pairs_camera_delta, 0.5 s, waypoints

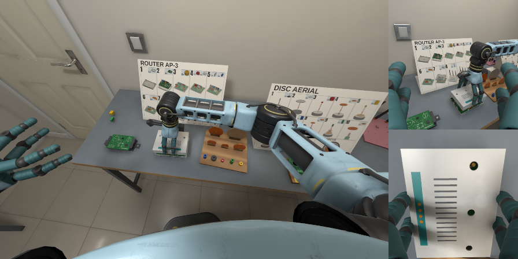R -103 50 630, -10 58 81, 9 -80 59, 102, tips 19 -58 132, 19 59 132, -19 59 132, -19 -59 132. L -340 24 323, 59 -61 52, 80 44 -40, 112, tips 19 66 131, 19 -66 131, -19 -66 131, -19 66 131. Base. Camera 1458, 0 -58 -81

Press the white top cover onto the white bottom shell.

R: position x=-1 y=+11 z=+22 rotation rx=+0.6 ry=-0.2 rz=+0.2 grip=-15 thumb thumb_x=+0 thumb_y=+33 thumb_z=+2 index index_x=+0 index_y=-52 index_z=-3 middle middle_x=+0 middle_y=-54 middle_z=-3 ring ring_x=+0 ring_y=+53 ring_z=-3 | L: position x=+0 y=+0 z=+0 rotation rx=+0.0 ry=+0.0 rz=+0.0 | base forward=+0 left=+0 turn_left=+0.0
